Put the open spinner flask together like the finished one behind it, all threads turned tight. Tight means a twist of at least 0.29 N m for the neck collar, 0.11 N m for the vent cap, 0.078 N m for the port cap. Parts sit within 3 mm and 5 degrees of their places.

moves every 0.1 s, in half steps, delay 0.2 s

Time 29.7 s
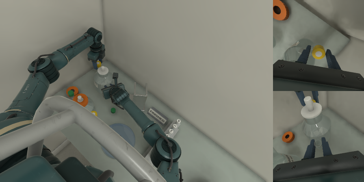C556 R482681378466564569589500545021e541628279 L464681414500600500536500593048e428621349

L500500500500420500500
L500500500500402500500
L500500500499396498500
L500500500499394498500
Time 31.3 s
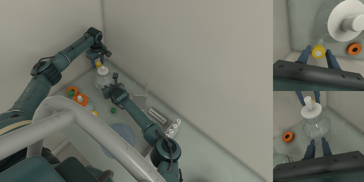C556 R482681378466564569589500545021e541628279 L464680414499600500445500416048e429624348

L500500500502394499500
L500500500499396498500
L502500499499414498500
L500500500500436500500
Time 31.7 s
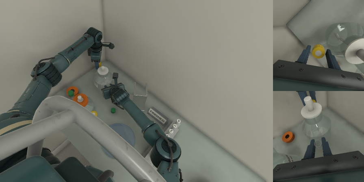C556 R482681378466564569589500545021e541628279 L464680414500600500521500402048e430625348

L500500500500464500500
hold
hold
L498500501500500500460
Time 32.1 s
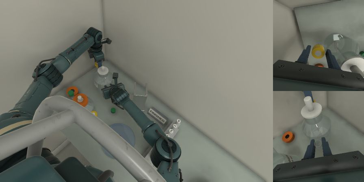C556 R482681378466564569589500545021e541628279 L464680414500600500549500413048e430626347

L498500501500500500460
L500500500500500500460
L500500500500500500464
L500500500500508500500
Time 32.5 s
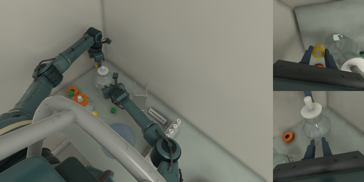C556 R482681378466564569589500545021e541628279 L464680414500600500550500413036e430626347

L500500500500544500500
L500500500500584500500e495490504
L500500500501604502500
L502500499501608502500
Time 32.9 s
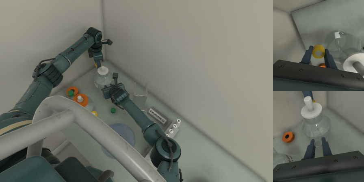C556 R482681378466564569589500545021e541628279 L464680414500600500519500402035e430625348

L502500499501610502500
L502500499501610502500
L502500499501610502500
L502500499502610499500
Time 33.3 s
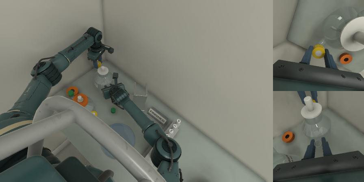C556 R482681378465564568589500545021e541628279 L464680414500600500442500418035e429624348

L502500499502612499500e494494502
L502500499502612499500
L502500499502610499500
L502500499502610499500
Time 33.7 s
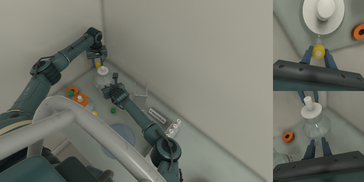C556 R482681378465564569589500545021e541628279 L464680414500600500401500487035e429623348

L502502499500610500500
L502502499500610500500e496490501
L502500499502610499500
L500500500502610499500
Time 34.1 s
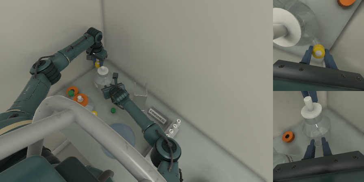C556 R482681378465564568589500545021e541628279 L464681414500600500423500564035e429622349

L500500500500610500500
L500500500500606500500
L500500500502590499500
L500500500500568500500
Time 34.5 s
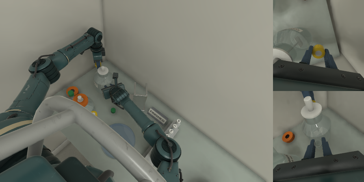C556 R482681378465564568589500545021e541628279 L464681414500600500493500600035e428621349

L500500500500538500500
L502500499500516500500
hold
hold
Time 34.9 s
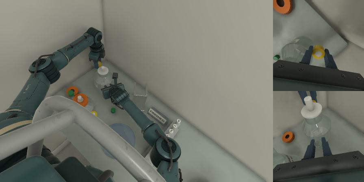C556 R482681378466564569590500545021e541628279 L464681414500600500523500597035e429621349

L500500497500504500522
hold
hold
hold
R501500502500500500500
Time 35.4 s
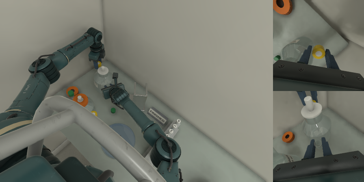C556 R482681378465564568589500545021e541628279 L464681414500600500525500597051e428621349

hold
L500496500
L500470500
L498446501504498499500
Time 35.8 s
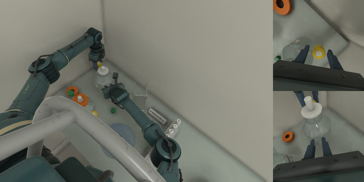C556 R482681378465564568589500545021e541628279 L464681414500600500525500597057e428621349

L492454499519496496500
L484476495535492494540e399498478
L466508478536474491500
L450536455527450485500
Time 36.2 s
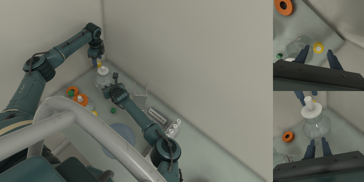C556 R483681378465564568589500545021e541628279 L463672414502600510523490597057e415619347

L437550442514434482500
L434552434500424480500
L433556433489422481500
L432558431481424484500
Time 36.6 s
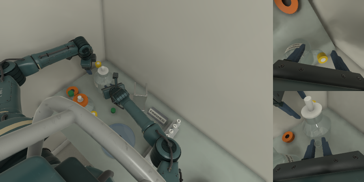C556 R482681378465564568589500545021e541628279 L451679404503596528483473595091e393619337

L432556428473426487500
L432556428468426491500
L442548438471438494500
L457536452478454497500
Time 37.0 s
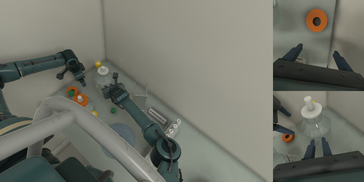C556 R482681378465564568589500545021e541628279 L436692389501599514432490572097e384616330

L474520472486474501500
L490508490494490502500
L499502498
hold
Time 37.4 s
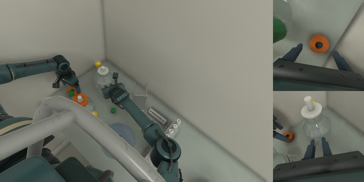C556 R482681378465564568589500545021e541628279 L428698380500600501413500550097e382615328

hold
L500516500
L500538500499500498500
L500548497
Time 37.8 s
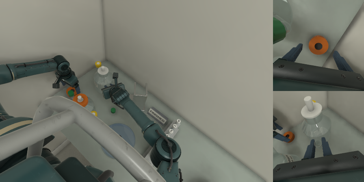C556 R482681378465564568589500545021e541628279 L428699380500600501413500550097e382616328

L500544500
L500530500
hold
hold
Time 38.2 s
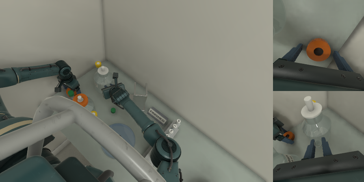C556 R482681378465564568589500545021e541628279 L428708380501600500413501549097e384620329

L500500500500500500460
L500500500500500500460
L500500500500500500460
L500500500500500500460
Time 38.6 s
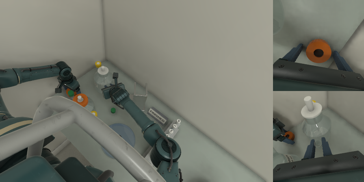C556 R482681378465564568589500545021e541628279 L428709380500600500413500549086e384620329

L498500501500500500460
L500500500500500500490
L500500500500500500490
L500500500500500500490
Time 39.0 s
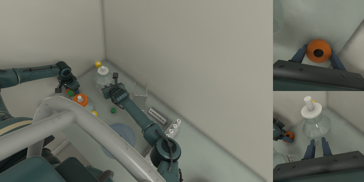C556 R482681378465564568589500545021e541628279 L428709380500600500413500549068e384620329

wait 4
L501470502
L504436502501494502500
L515410507504472499500
L528402511508448497500
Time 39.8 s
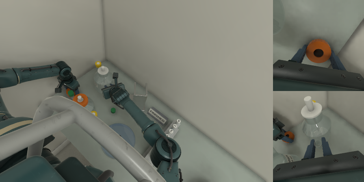C556 R482681378465564568589500545021e541628279 L428704380500600500413500549068e383617329

L539398516512428493500
L543400518514416492500
L547402520514410489500
L550406520512408486500e513492515
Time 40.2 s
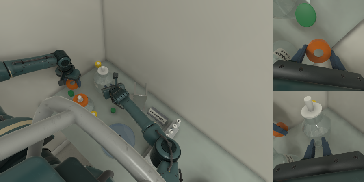C556 R482681378465564568589500545021e541628279 L435683383501600509400501509068e381612328

L551416519511408482500
L553426521510408480500
L554442520506408478500
L558456522505408476500
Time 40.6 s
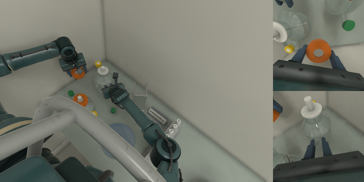C556 R482681378465564568589500545021e541628279 L446663387503598520418513444068e385612332

L560474520499408476500
L564486520497410475500
L566496518489410478500
L566502518478414484500
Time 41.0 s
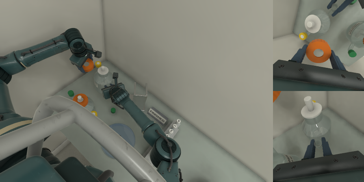C556 R482681378465564568589500545021e541628279 L458655391504597524475524406068e396617339

L553510511469440495500
L534518502465468506500
L516530498476488505500e545502514
L506538498491498502500
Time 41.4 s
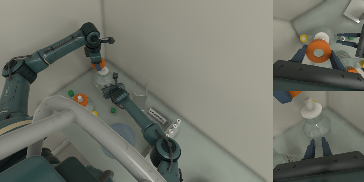C556 R482681378465564568589500545021e541628279 L471656394502600508528507404068e415621346

L499526498
L499510498500500500500
hold
hold
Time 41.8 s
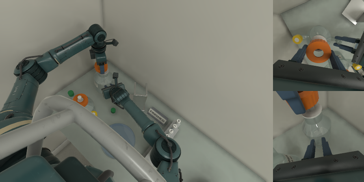C556 R482681378465564568589500545021e541628279 L472662394500600500530500405068e416622346

L508506507
L514514509
L512518506
L504516502
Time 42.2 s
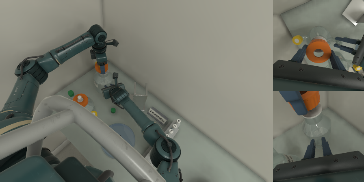C556 R482681378465564568589500545021e541628279 L474664395500600500530500405068e418622347

L498514501
L500514500
L500514500
L500512500
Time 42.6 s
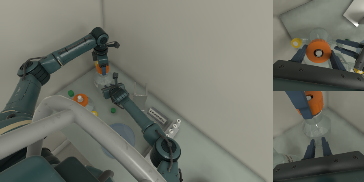C556 R482681378465564568589500545021e541628279 L474667395500600500530500405068e419624346

hold
L500502500
hold
hold
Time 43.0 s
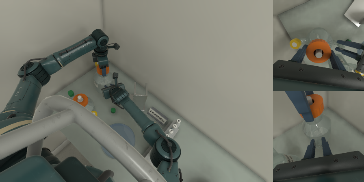C556 R482681378465564568589500545021e541628279 L474669395500600500530500405068e419624346

L500500497
L499500496
L498504497
L499506498
L500506500
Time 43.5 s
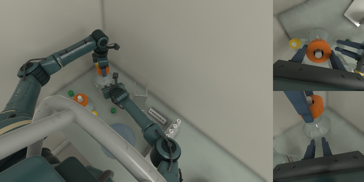C556 R482681378465564568589500545021e541628279 L474669395500600500530500405068e418625346

hold
hold
hold
L500506500
L500512500500504500500
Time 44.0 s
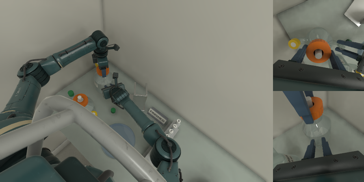C556 R482681378465564568589500545021e541628279 L474670395500600500530500405068e418625346

L500510500500526500500
L502504499500554500500
L502506499500582500500
L502506499500600500500
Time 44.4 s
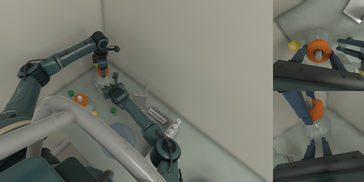C556 R482681378465564568589500545021e541628279 L474671395500600500511500401068e418625346

L500506497500608500500e495488504
L500506497500610500500
L500506497500610500500
L500506497500610500500
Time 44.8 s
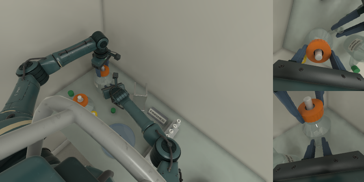C556 R482681378465564568589500545021e541628279 L474671395500600500439500421068e417623346

L500506497500610500500
L500506497500610500500
L499506496502610499500
L499506496502610499500e490490500
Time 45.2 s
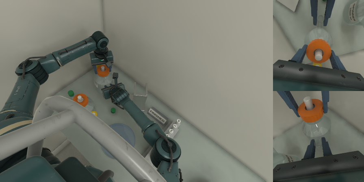C556 R482681378465564568589500545021e541628279 L474671395500600500401500489068e418622347

L499506496501610502500
L499506498500610500500
L498506497500610500500
L498506497501610502500
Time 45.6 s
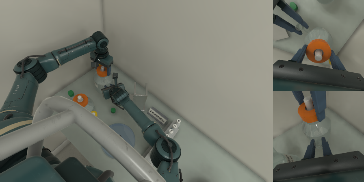C556 R482681378465564568589500545021e541628279 L474671395500600500424500565068e417620347

L498506497501610502500
L497506500500610500500
L497506500500610500500e496490501
L497506500503610500500
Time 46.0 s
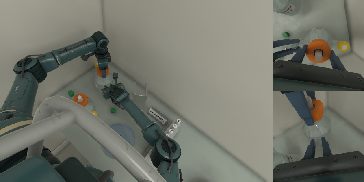C556 R482681378465564568589500545021e541628279 L474671395500600499494501600068e417620347

L497506500503608500500
L497506500502608499500
L497506500502610499500
L498506501502610499500
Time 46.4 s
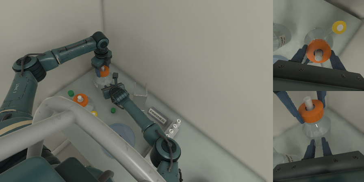C556 R482681378465564568589500545021e541628279 L474672394500600499568501573068e417618347

L498506501502610499500
L498506501502610499500e492490499
L498506501502610499500
L498506501502606499500
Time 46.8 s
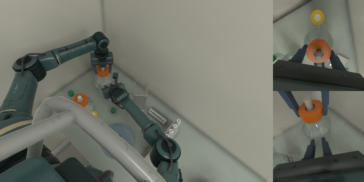C556 R482681378465564568589500545021e541628279 L474672394499600499600501501068e417617347

L498506501502588499500
L500506500500568497513
L500506500500538497500
hold
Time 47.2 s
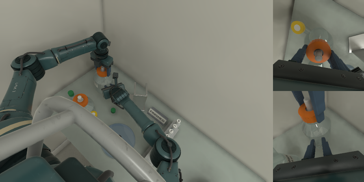C556 R482681378465564568589500545021e541628279 L474672394499600500580500440072e416616347

L500500500500502500500
L500498500500496500500
L501498502500474500500
L501500502500446500500
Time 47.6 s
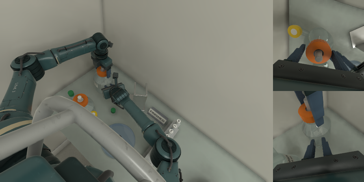C556 R482681378465564568589500545021e541628279 L474673394500600500577500436081e416617347

L500500500500420500500
L500500500500404500500
L500500500500396500500e500498500
L500500500500394500500
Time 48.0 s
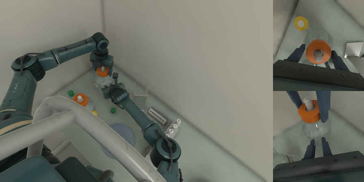C556 R482681378465564568589500545021e541628279 L474672395500600500599500486081e416618347

L500498500499392498500
L499500498499392498500
L500500500500394500500
L500500500500394500500
